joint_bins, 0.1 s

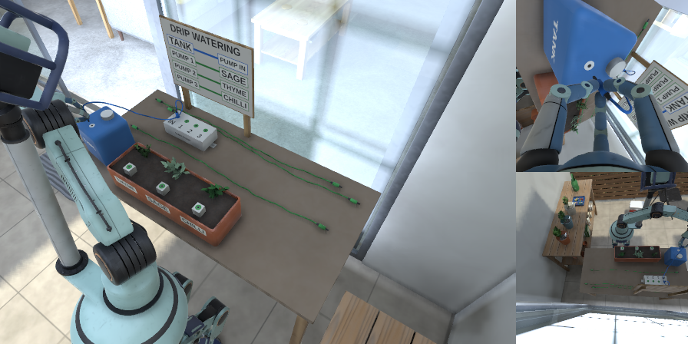R joints -79 43 63 -51 84 107, 267 561 1009, 61 -21 -76, 74 -20 65, 10, tips 0 -14 146, 11 4 144, -12 4 145. Torso joints 192. Base. Camera -181 -505 1855, 53 35 -77, 55 -83 0

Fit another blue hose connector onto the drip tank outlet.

128 129 128 127 128 128 0 128 128 128 128 128 128 128 128 128 128 128 128 128
